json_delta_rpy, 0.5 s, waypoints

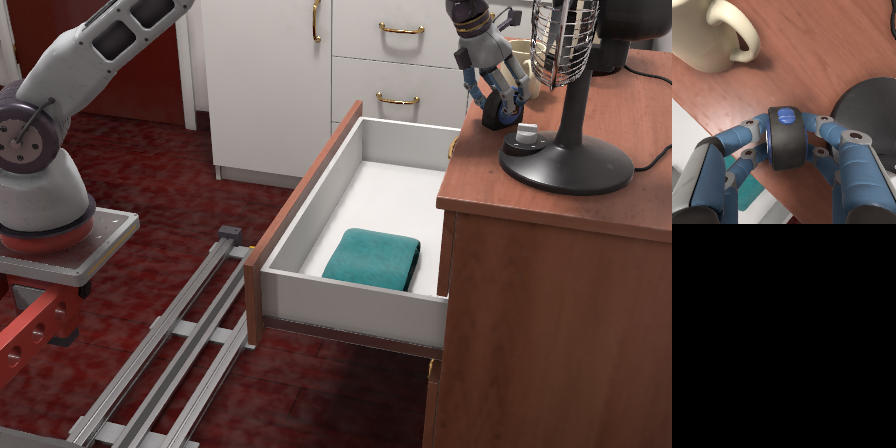R 630 -748 383, 19 -39 -90, -68 -71 16, 25, tips 18 -20 146, 18 22 146, -18 21 145, -18 -21 146. Camera -697 -820 916, 82 23 -52, 28 -96 1

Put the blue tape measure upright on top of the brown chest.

{"arm": {"position": {"x": 0.1, "y": 0.2, "z": -2.9}, "rotation": {"roll": 0.3, "pitch": 0.5, "yaw": 0.0}, "grip": 0.21, "thumb": {"thumb_x": 0.0, "thumb_y": -1.0, "thumb_z": 0.0}, "index": {"index_x": 0.0, "index_y": 0.2, "index_z": 1.1}, "middle": {"middle_x": 0.0, "middle_y": 1.1, "middle_z": -0.3}, "ring": {"ring_x": 0.0, "ring_y": -1.2, "ring_z": 0.1}}}
